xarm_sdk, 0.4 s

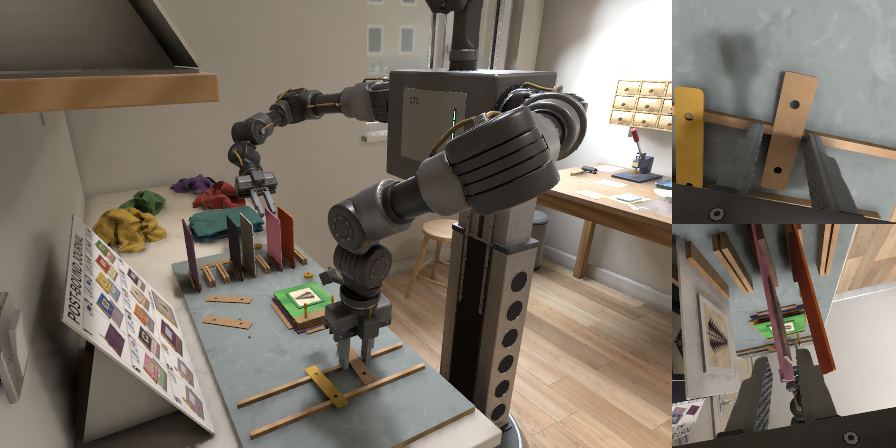R 441 -292 975, -1 82 -57, -100 -1 0, 22. L 461 224 854, 1 -10 -99, -100 1 -1, 36. Base. Camera 790 785 1371, -43 -83 -36, -88 47 -1
right.set_servo_cartesian([441.4, -292.4, 974.9, -179.9, 55.1, -89.4])
right.set_gripper_position(170)
left.set_servo_cartesian([461.1, 223.6, 854.1, -179.6, -5.8, -90.4])
left.set_gripper_position(276)
base.move(0.0, 0.0, 0.0)

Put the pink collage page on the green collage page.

right.set_servo_cartesian([441.6, -292.4, 975.0, -179.8, 55.1, -89.4])
right.set_gripper_position(0)
left.set_servo_cartesian([461.2, 223.8, 854.2, -179.6, -5.8, -90.4])
left.set_gripper_position(0)
